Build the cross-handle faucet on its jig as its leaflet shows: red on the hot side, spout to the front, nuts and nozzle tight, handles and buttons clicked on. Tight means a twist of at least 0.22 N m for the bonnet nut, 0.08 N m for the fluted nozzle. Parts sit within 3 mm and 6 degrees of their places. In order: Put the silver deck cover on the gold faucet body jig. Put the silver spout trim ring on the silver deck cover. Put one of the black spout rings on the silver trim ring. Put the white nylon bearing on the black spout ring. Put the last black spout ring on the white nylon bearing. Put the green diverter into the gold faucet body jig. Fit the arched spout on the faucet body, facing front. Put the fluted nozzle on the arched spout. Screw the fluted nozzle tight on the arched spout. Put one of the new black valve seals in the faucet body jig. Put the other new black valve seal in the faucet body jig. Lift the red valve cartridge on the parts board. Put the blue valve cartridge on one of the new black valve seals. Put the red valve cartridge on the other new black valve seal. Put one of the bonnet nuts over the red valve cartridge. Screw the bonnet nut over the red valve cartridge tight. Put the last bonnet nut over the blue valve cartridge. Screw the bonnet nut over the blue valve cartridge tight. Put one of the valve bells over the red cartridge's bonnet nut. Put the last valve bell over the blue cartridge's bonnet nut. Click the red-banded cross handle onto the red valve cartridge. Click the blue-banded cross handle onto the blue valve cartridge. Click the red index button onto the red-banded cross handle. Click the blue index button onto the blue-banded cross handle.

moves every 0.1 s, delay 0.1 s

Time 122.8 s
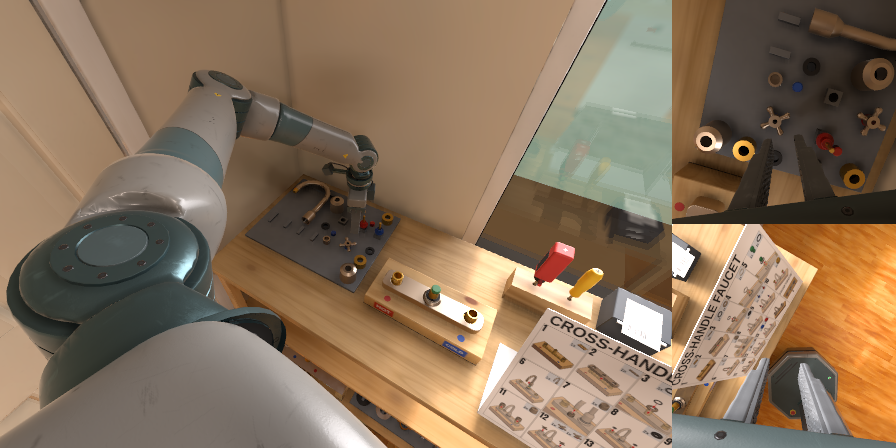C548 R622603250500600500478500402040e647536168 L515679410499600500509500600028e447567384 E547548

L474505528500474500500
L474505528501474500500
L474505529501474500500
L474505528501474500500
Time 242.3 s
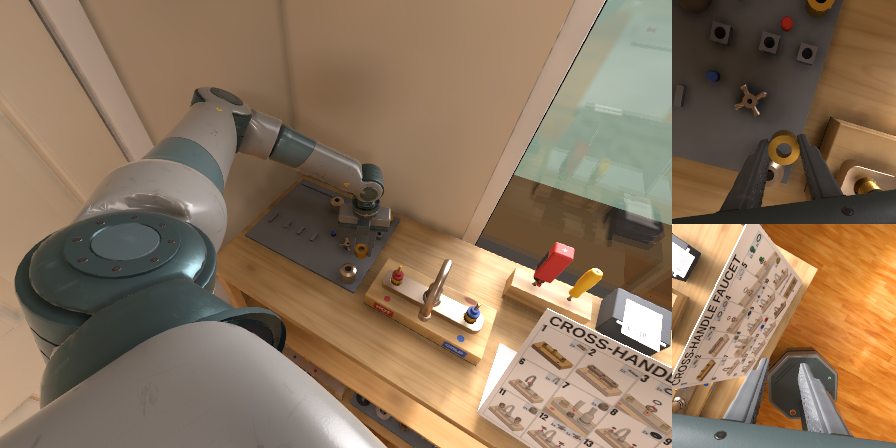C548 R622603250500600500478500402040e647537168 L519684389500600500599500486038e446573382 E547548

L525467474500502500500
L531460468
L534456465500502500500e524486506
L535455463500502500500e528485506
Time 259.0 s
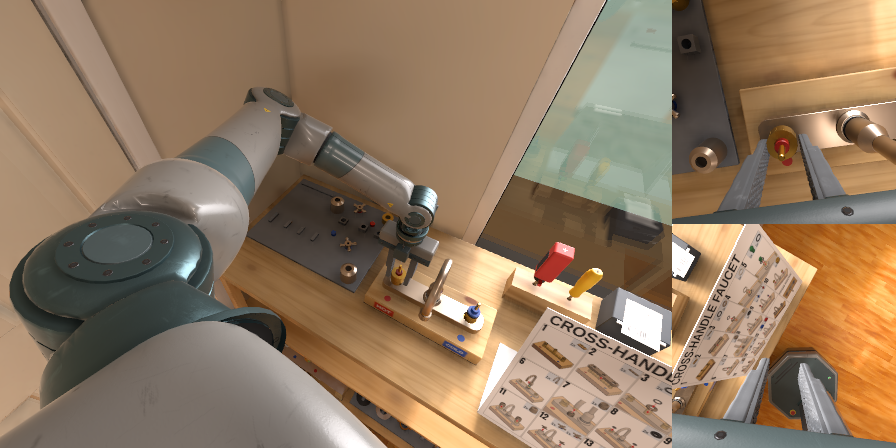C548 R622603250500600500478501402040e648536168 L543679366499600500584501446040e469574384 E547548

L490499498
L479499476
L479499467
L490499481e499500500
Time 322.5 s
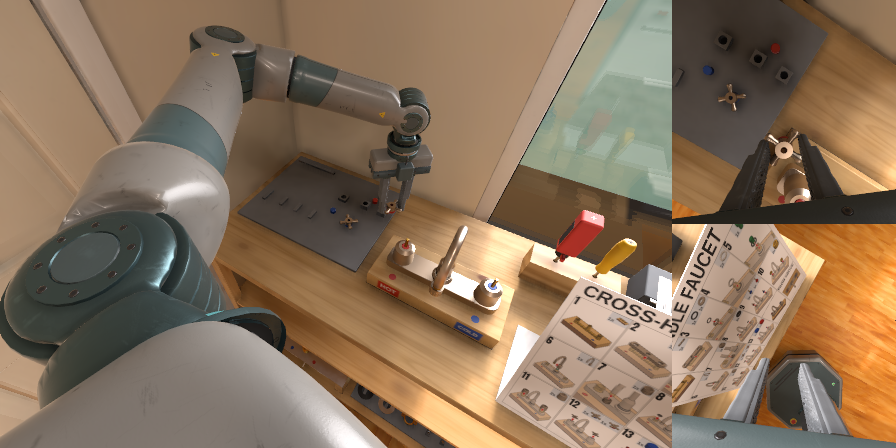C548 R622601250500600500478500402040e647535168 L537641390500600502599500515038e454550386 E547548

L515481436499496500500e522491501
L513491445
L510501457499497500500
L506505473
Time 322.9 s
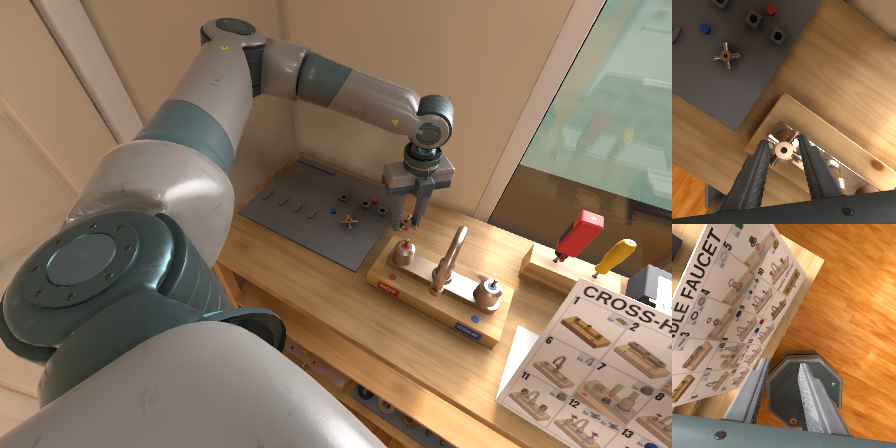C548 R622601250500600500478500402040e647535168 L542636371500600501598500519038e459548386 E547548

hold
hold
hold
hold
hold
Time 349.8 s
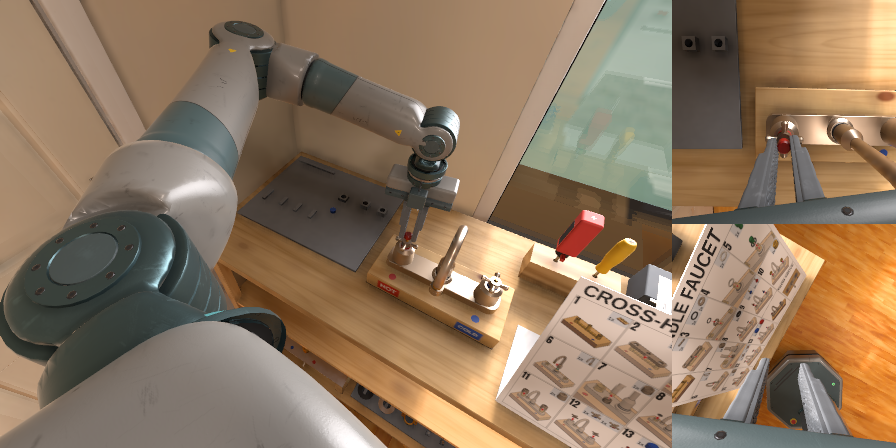C548 R622600250500600500478500402040e647535168 L542638366500600500592500460017e462549386 E547548

L499510499
hold
L499503499
hold
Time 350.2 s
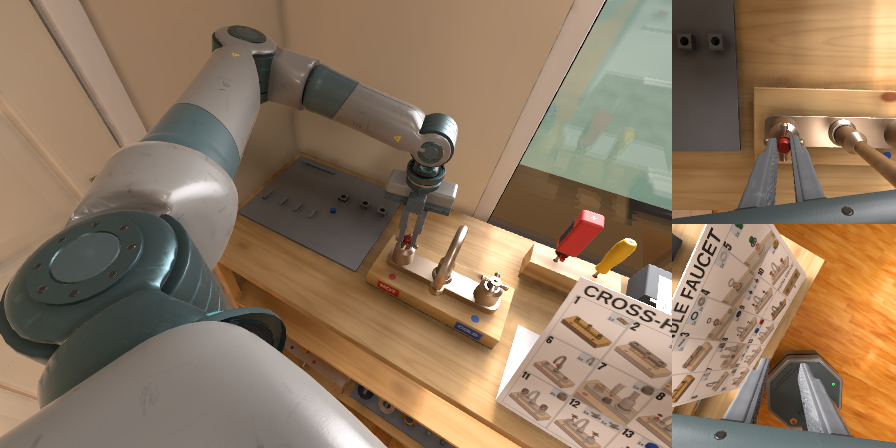C548 R622600250500600500478500402040e647535168 L542641366500600501592500460017e463551386 E547548

L499502499499500500500
hold
hold
hold
L499500499
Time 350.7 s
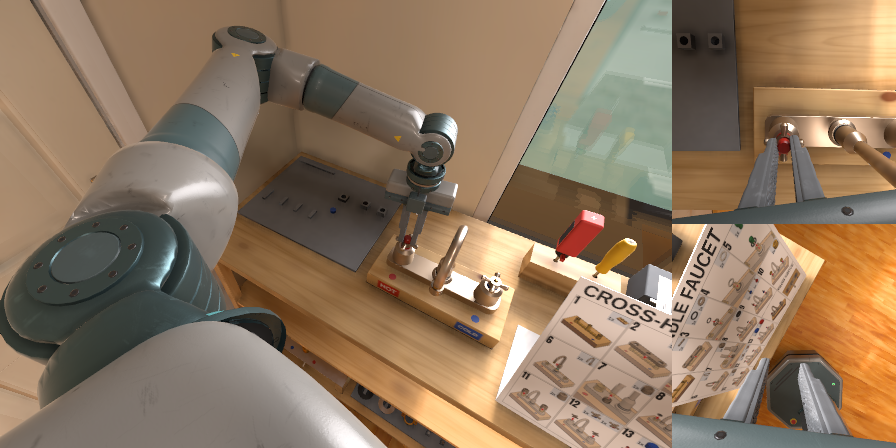C548 R622600250500600500478500402040e647535168 L543641366500600500592500460017e463551386 E547548

L499498499
hold
hold
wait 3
L499498499500500500515
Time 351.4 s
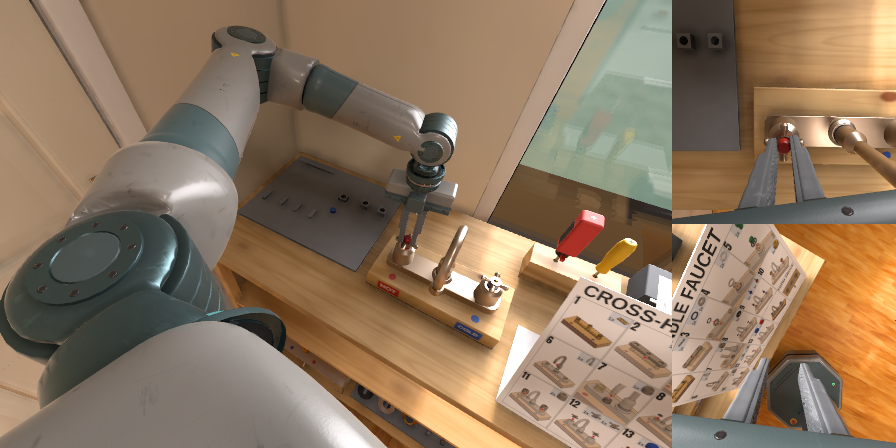C548 R622600250500600500478500402040e647535168 L542641366500600500592500460017e462551386 E547548

L499498499500500500510
hold
hold
hold
hold
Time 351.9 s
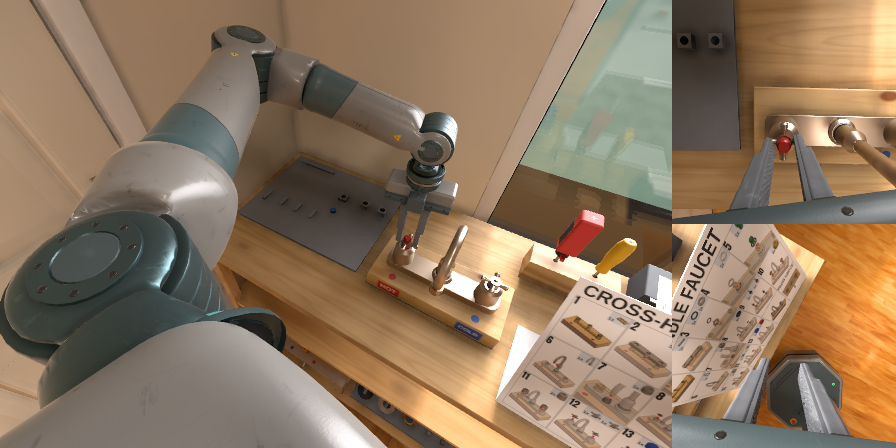C548 R622600250500600500478500402040e647535168 L542640366500600500592500460027e462551386 E547548

L499492499
L497484501
L490479510
L480481522
L469494536
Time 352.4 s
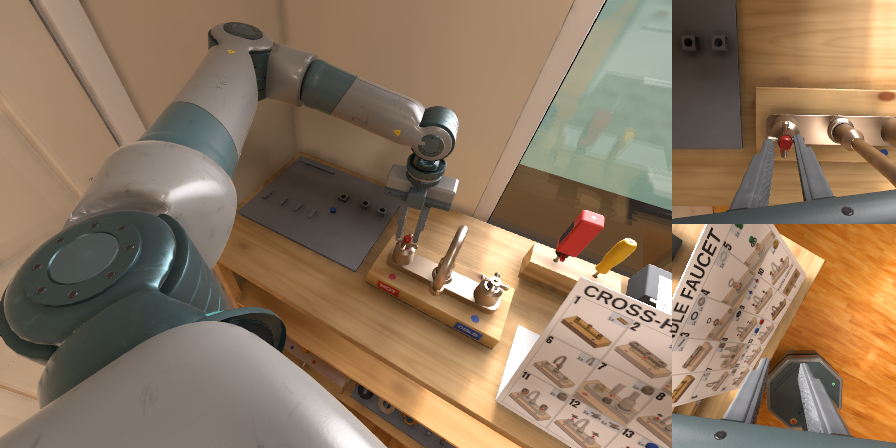C548 R622600250500600500478500402040e647535168 L542637367500600500592500460027e461549386 E547548

L460507547e458502496
L455519553e457505495
L453525555
L453528555
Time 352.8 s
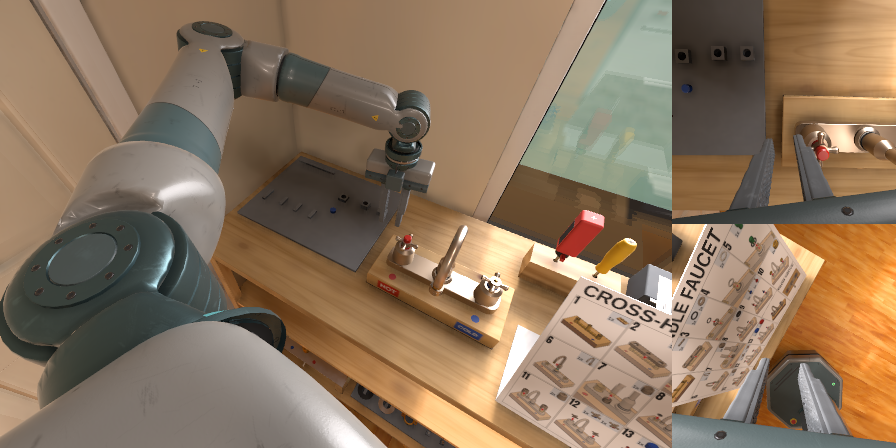C548 R622600250500600500478501402040e647535168 L531637379500600499592500460027e449549385 E547548

L453529554501500500504
L453529554
L453529555501500500497
L454529555
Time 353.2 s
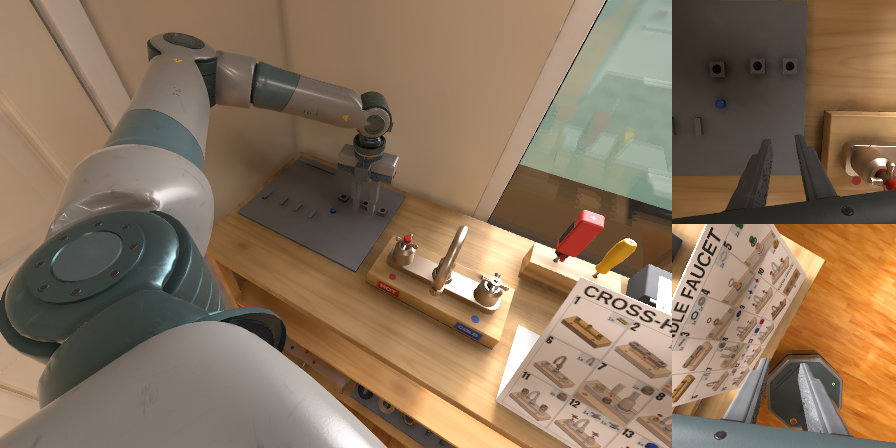C548 R622601250500600500478500402040e647535168 L517646397500600499592499460031e437553383 E547548

L455528553
L461524546e494506498
L468519537
L480511523
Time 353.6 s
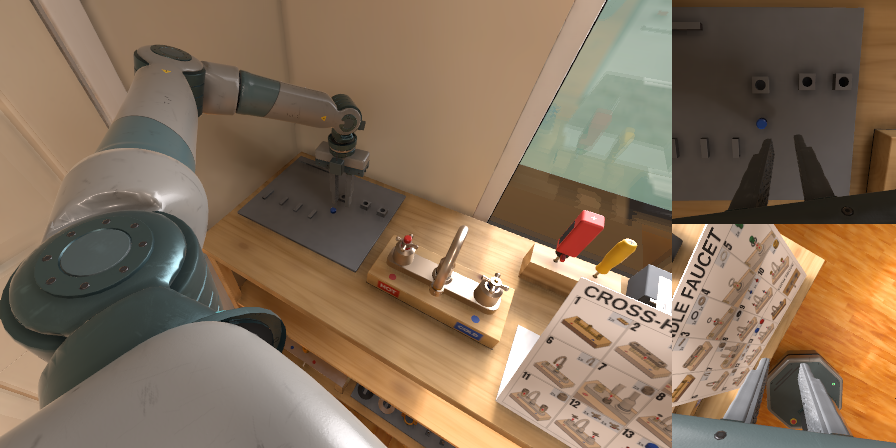C548 R622601250500600500478500402040e647535168 L504656414500600499592499460028e431556381 E547548

hold
hold
hold
hold
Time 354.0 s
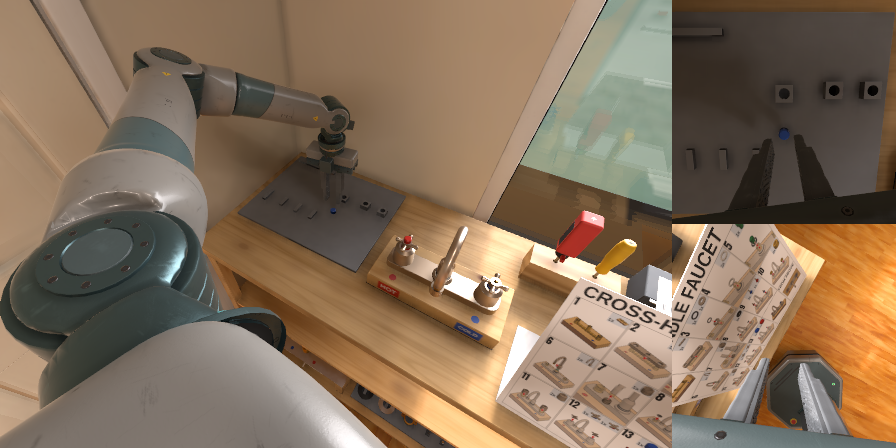C548 R622601250500600500478500402040e647535168 L499659420500600499592499460028e431557381 E547548

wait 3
L500498499
hold
hold
L501511498
L501523498
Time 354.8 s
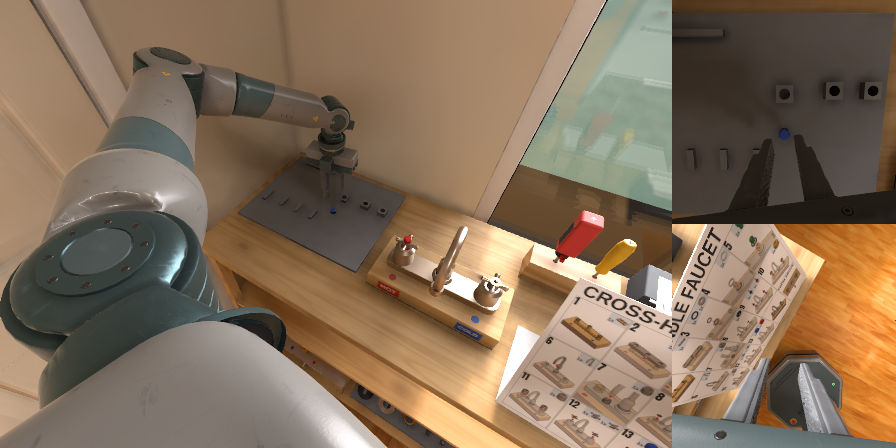C548 R622601250500600500478500402040e647535168 L499659420500600500592500460028e431557381 E547548

L501533498
L501532499
L500525499
L500515499
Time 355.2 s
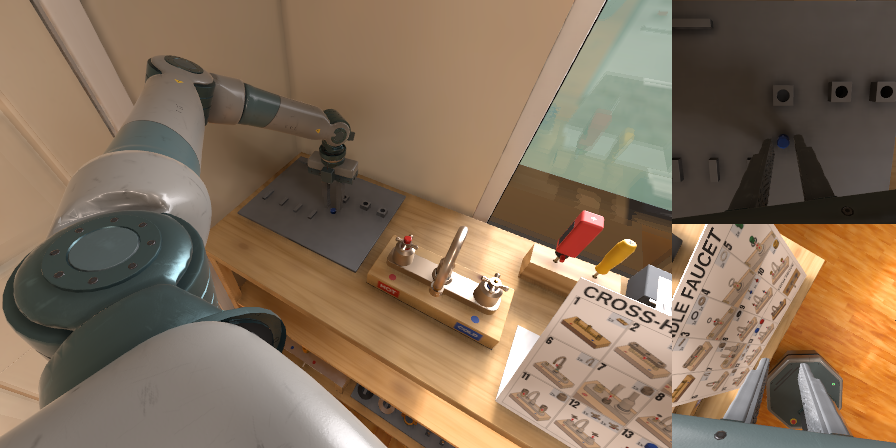C548 R622601250500600500478500402040e647535168 L499667420500600500592500460028e434560382 E547548

L500507499
hold
hold
L499499499501499500493
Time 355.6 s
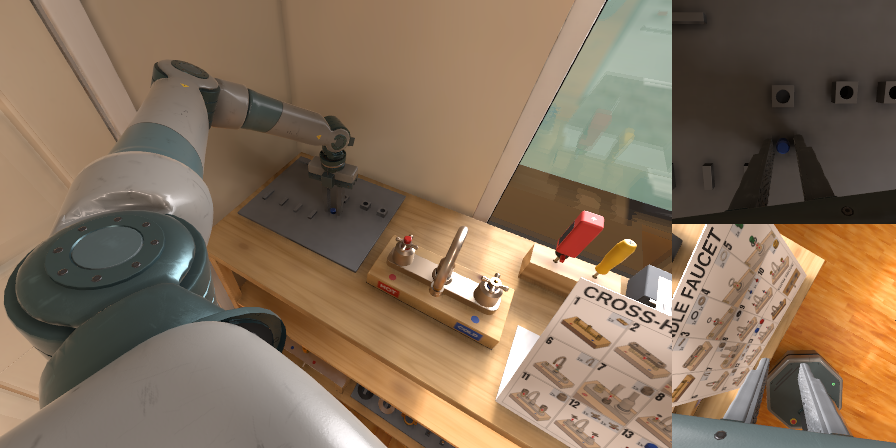C548 R622601250500600500478500402040e647535168 L499672420500600500592500460028e435562382 E547548

hold
hold
L500499499500500500500
hold
L500499499500500500487
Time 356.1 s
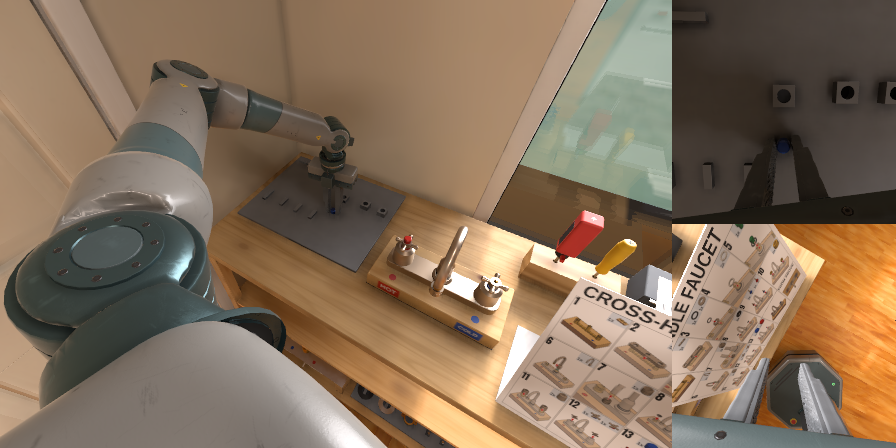C548 R622601250500600500478500402040e647535168 L499672420500600500592500461021e435562382 E547548

hold
L500496499500500500500
L500481499
L500468499
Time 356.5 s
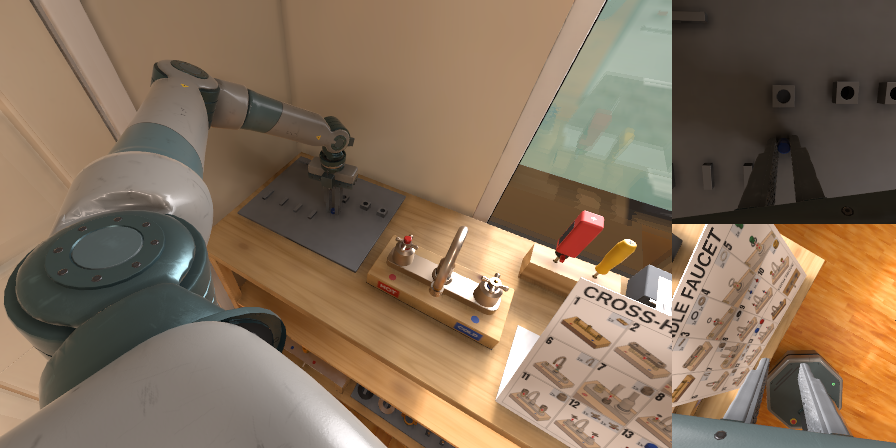C548 R622601250500600500478500402040e647535168 L499672419500600500592500461017e435562382 E547548

L500468499
hold
L499490498
hold
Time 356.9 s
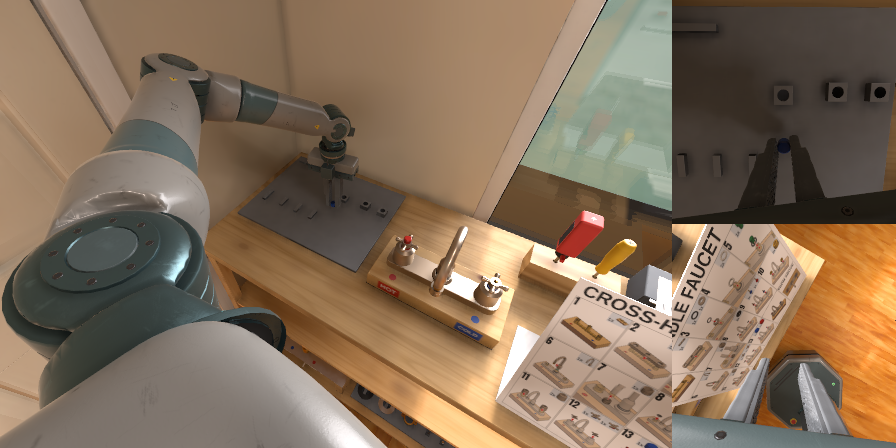C548 R622601250500600500478500402040e647535168 L499663420500600500592500461017e432559381 E547548

L500498499
hold
L501498498
L511493490
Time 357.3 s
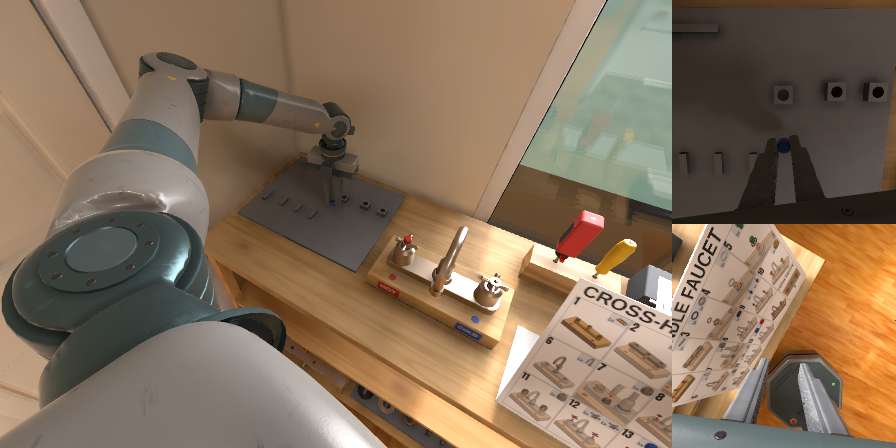C548 R622601250500600500478500402040e647535168 L499663419500600500592500461017e432559381 E547548

L524487481
L538481471e519492506
L547477465
L552474460
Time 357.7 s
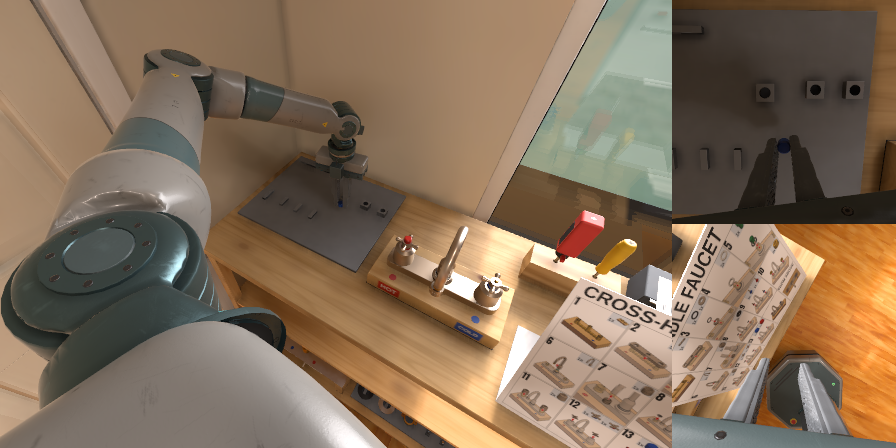C548 R622601250500600500478500402040e648535168 L507659414500600500592500461017e434557382 E547548

L554472458
L555472458
L555472458
L555472458e547489507
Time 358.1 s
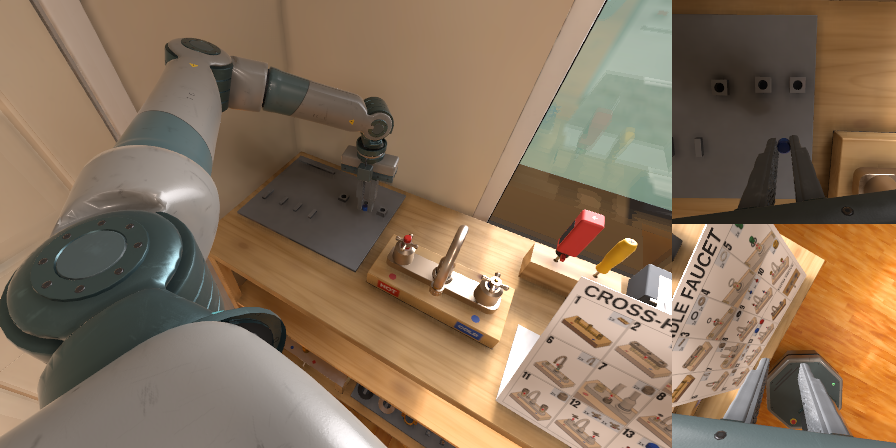C548 R622600250500600500478500402040e647535168 L521652403500600501592500461017e443554384 E547548

L555473457
L555473458
L555473458
L555473458
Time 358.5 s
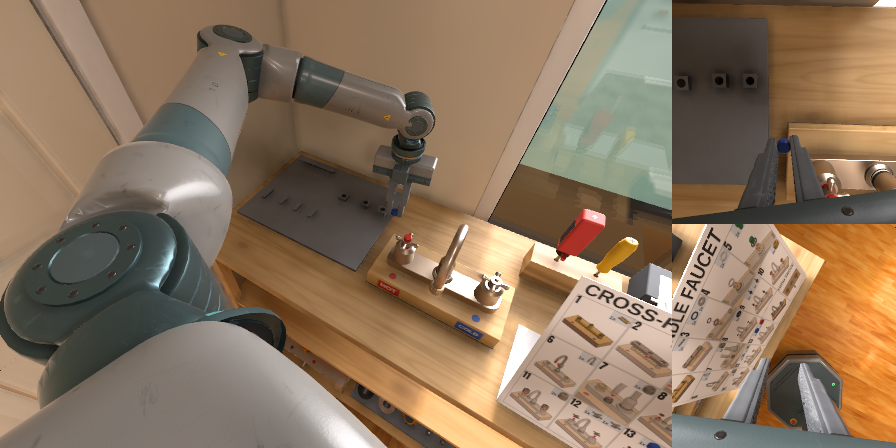C548 R622600250500600500478500402040e647534168 L541642389500600500592500461017e457550386 E547548

L555475458499501500500
L556480457
L557487457e563495492
L559493457e565497489
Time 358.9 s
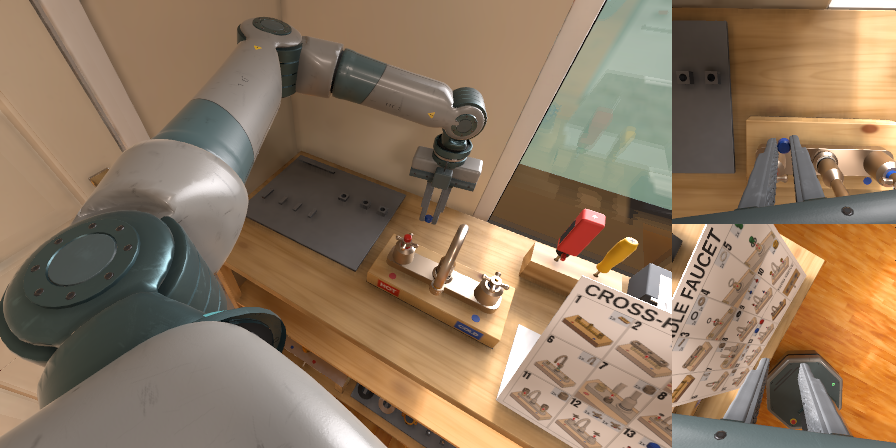C548 R622600250500600500478500402040e647534168 L558635376500600500592500460017e473548386 E547548

Re501501502 L560497457
L557499454
L551500450
L537499442e552500481
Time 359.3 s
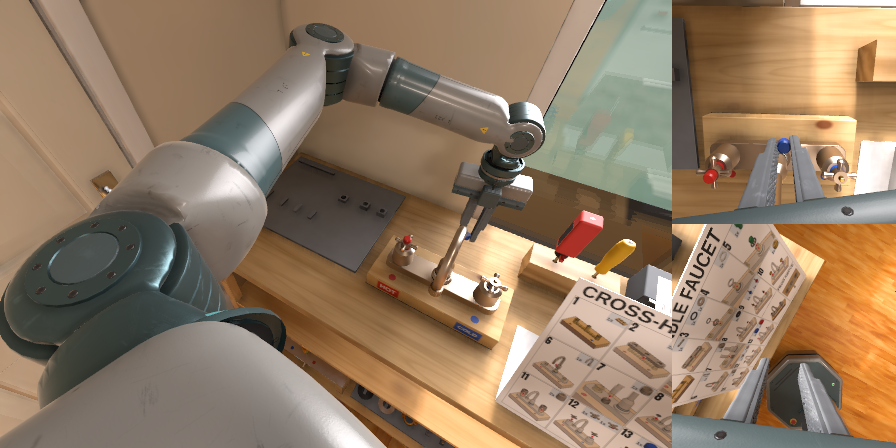C548 R622601250500600500478500402040e647535168 L576635362499600499592501460017e493548382 E547548

L524499437e542498483
L512503441e533502486
L504507452e523505489
L501508470e515507493
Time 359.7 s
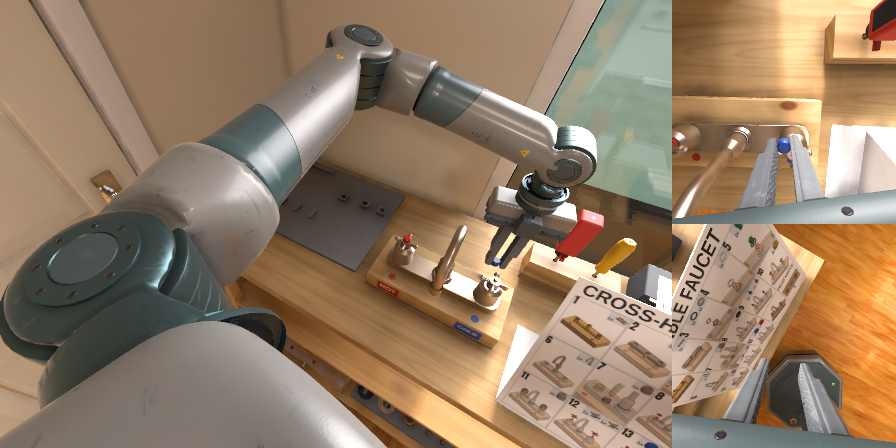C548 R622601250500600500478500402040e647536169 L584635344500600500592500460017e507548377 E547548

hold
L499502495
hold
hold
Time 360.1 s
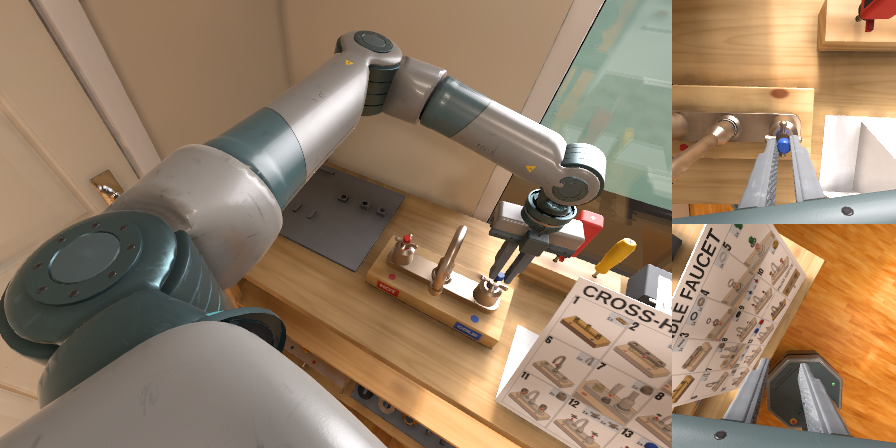C548 R622601250500600500478500402040e647536168 L585637338500600500592500460017e511549375 E547548

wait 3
L498499501
hold
L497499501
hold
hold
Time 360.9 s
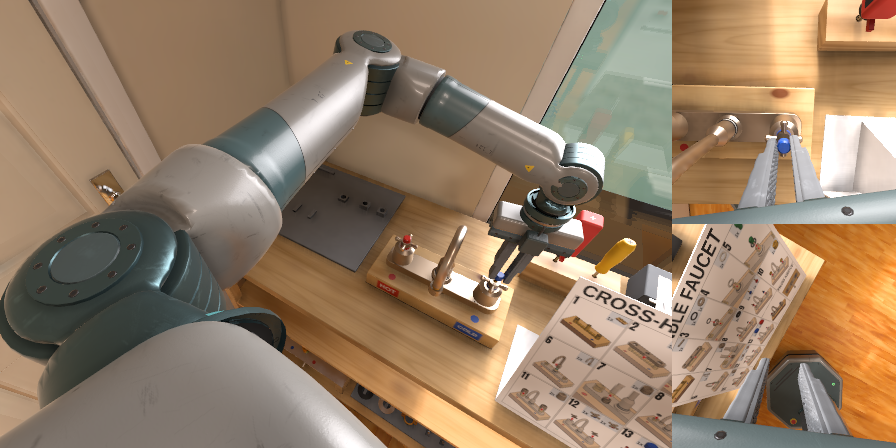C548 R622601250500600500478500402040e647535168 L585637338500600500592500460017e510549375 E547548

hold
L499501499501500500500
L500502499
L500507499
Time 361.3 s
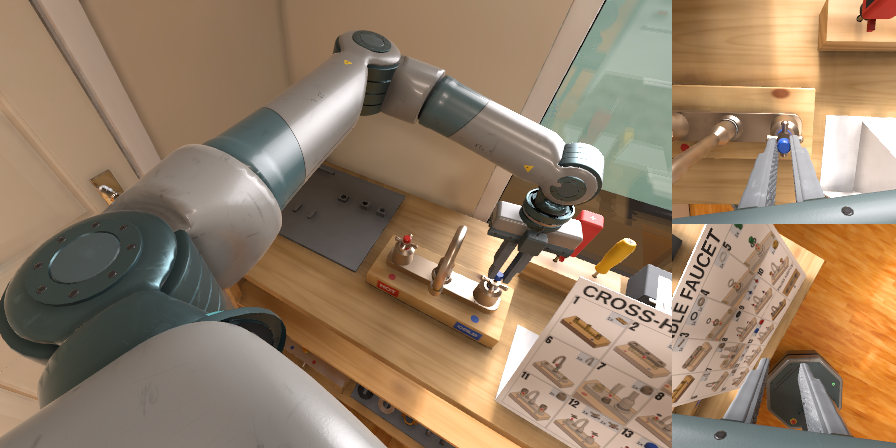C548 R622601250500600500478500402040e647536168 L584637338500600500592500460017e510549375 E547548

L499510499
L498511499
L498510500
hold
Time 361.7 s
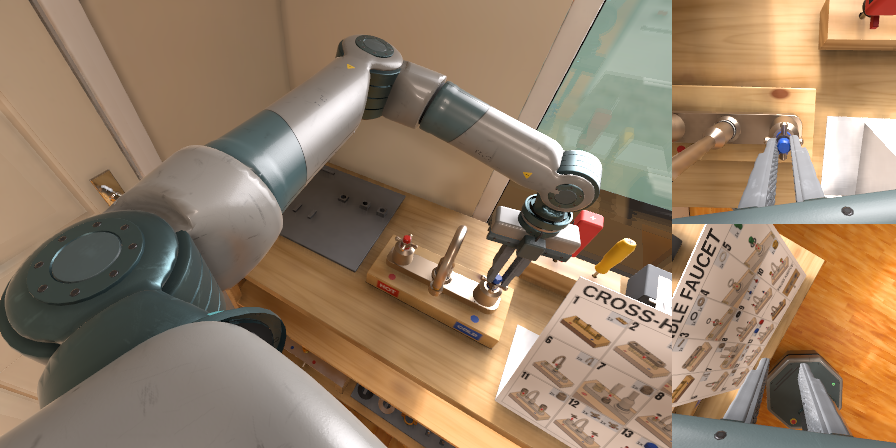C548 R622601250500600500478500402040e647536168 L585640338500600501592501460017e511551375 E547548

hold
L499503499
hold
hold
L499501499
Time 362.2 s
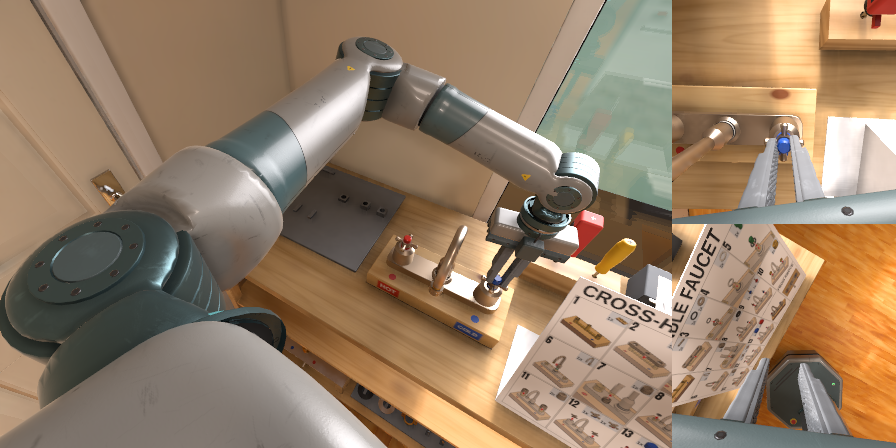C548 R622601250500600500478501402040e647536169 L585641339500600501592501460017e511551375 E547548

L499499499
hold
L499498499
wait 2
L499498499500500500514
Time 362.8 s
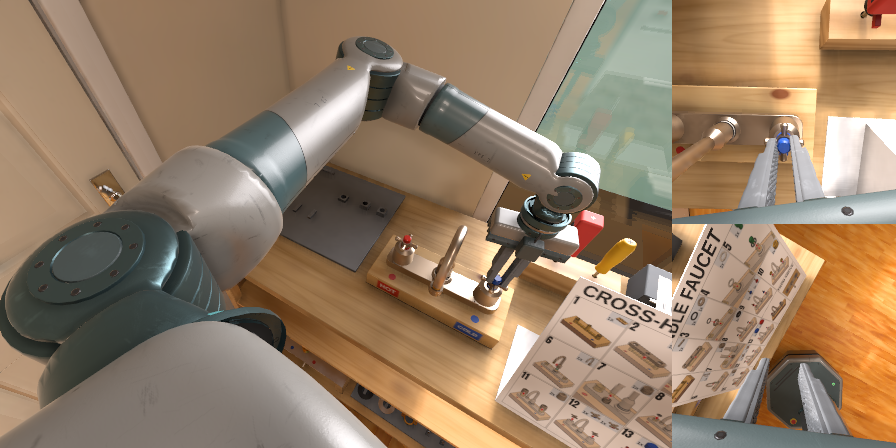C548 R622601250500600500478500402040e647535168 L585641338500600500592501460017e511551375 E547548

L499498499500500500510
hold
hold
hold
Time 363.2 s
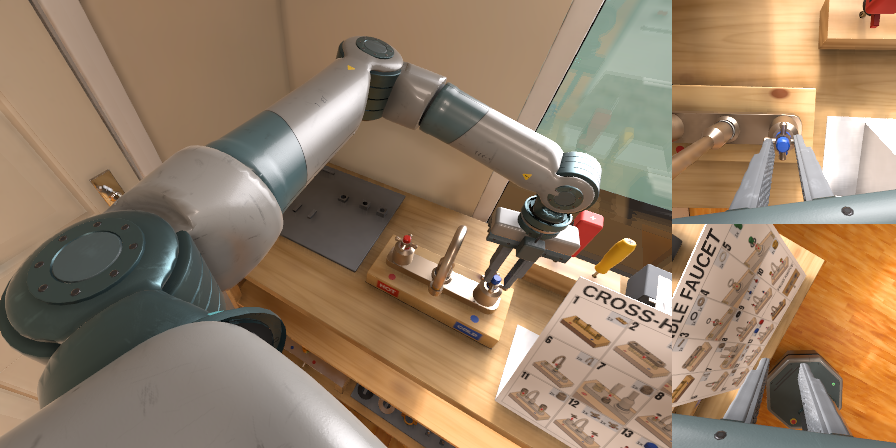C548 R622601250500600500478501402040e647535168 L585640338500600501592501460027e511551375 E547548

hold
L498488500
L498476498500500499540
L496468491500499499540
L494468480500499500526
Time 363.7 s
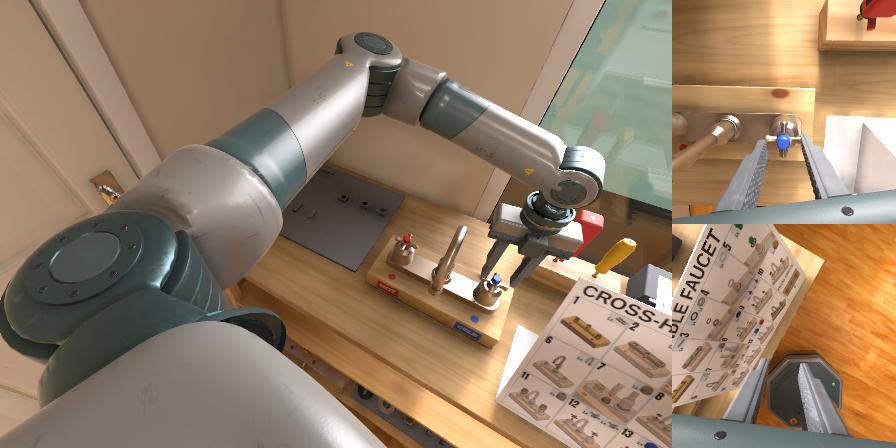C548 R622601250500600500478500402040e647535168 L584637338500600501592500460060e511550375 E547548

L490467468
L489465460
L487462456
L486463456
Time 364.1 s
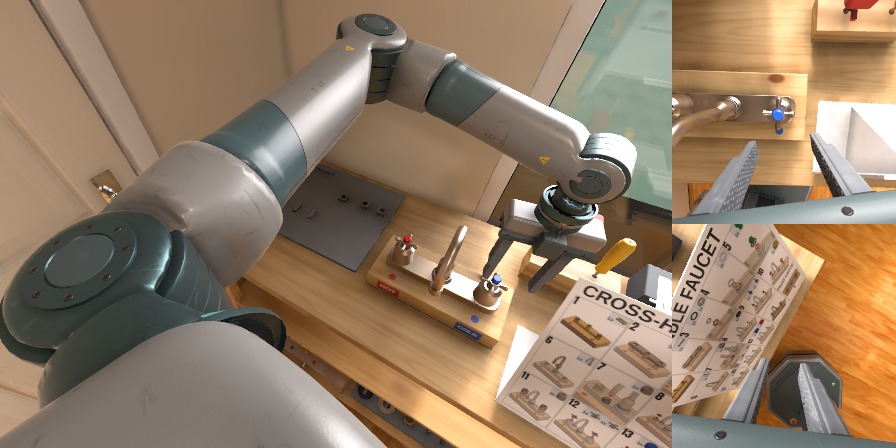C548 R622601250500600500478500402040e647536168 L582626329500600501592500461070e512544374 E547548

L488468462
L490475470e509482493
L493484482
hold
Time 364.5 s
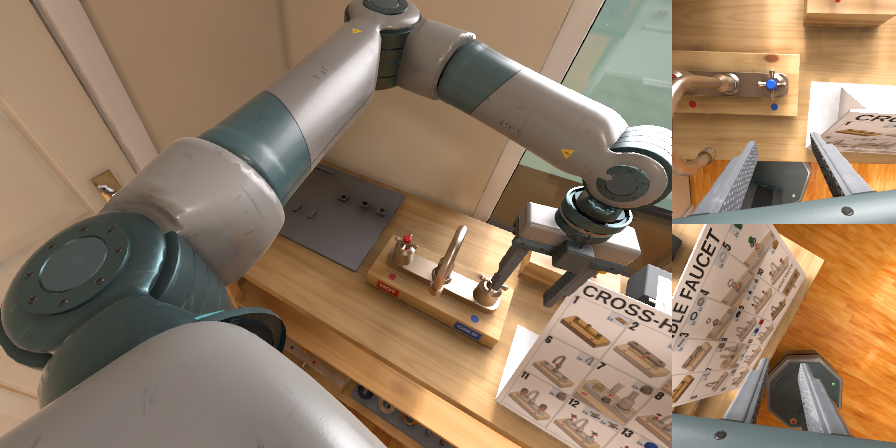C548 R622601250500600500478500402040e647536169 L579617318500600501592500461070e515537372 E547548

L497497496
hold
hold
hold
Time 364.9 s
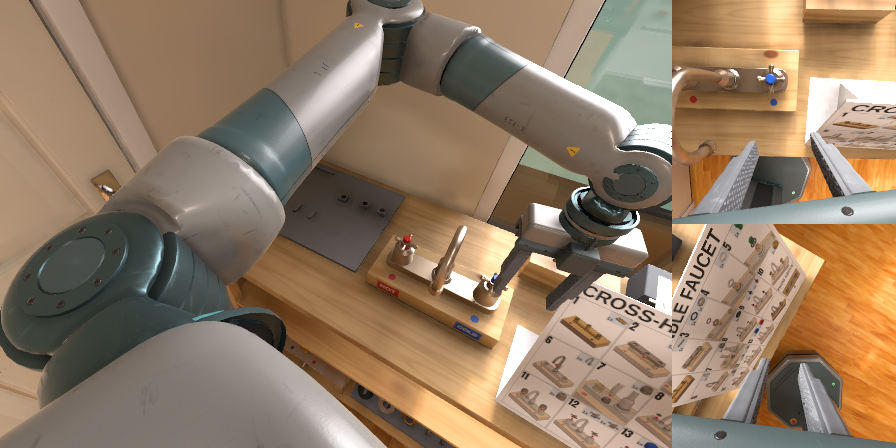C548 R622601250500600500478500402040e647536168 L578616316500600501592501461070e516535371 E547548

L499499500
hold
hold
hold
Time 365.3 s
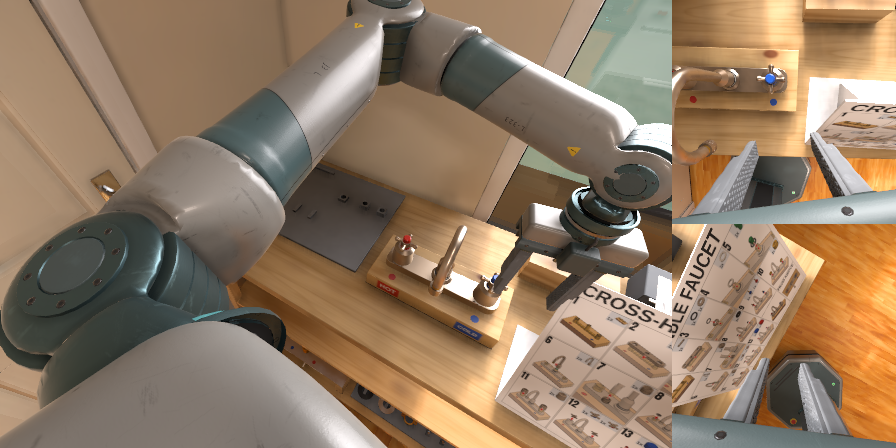C548 R622601250500600500478501402040e647536169 L578616316499600501592501461070e516535371 E547548

hold
hold
hold
hold
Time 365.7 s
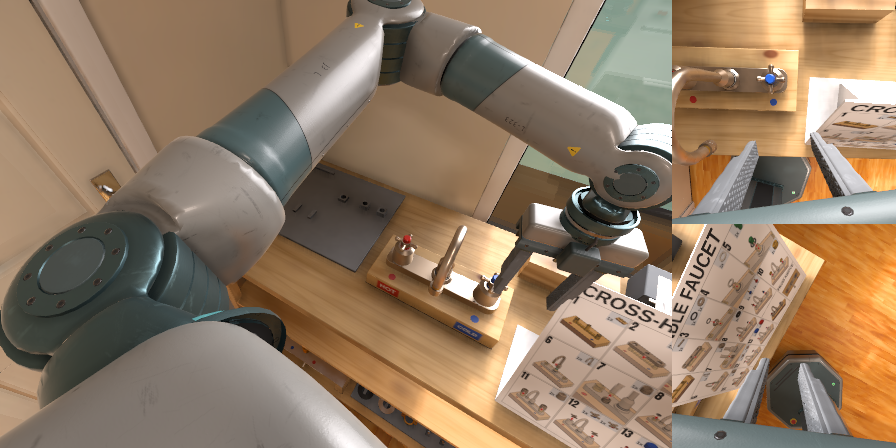C548 R622601250500600500478501402040e647536168 L578616316499600501592501461070e516535371 E547548

done
